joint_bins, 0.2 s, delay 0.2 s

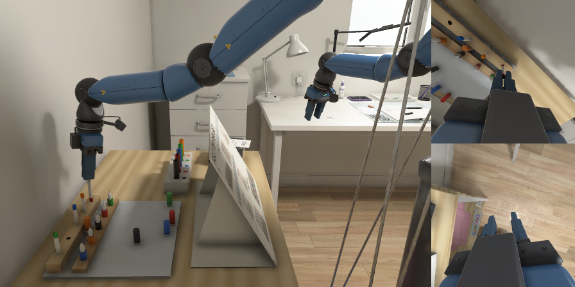R joints -28 40 47 -4 -69 3, 657 81 952, 30 9 -95, 43 -90 5, 34. L joints 76 41 40 -6 -76 46, 201 803 916, -7 12 -99, 86 51 0, 8. Torso joints 804. Base. Camera -696 461 1345, 94 0 -35, 0 -100 1

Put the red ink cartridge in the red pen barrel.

128 128 128 128 128 128 93 117 112 166 126 104 134 0 128 128 128 128
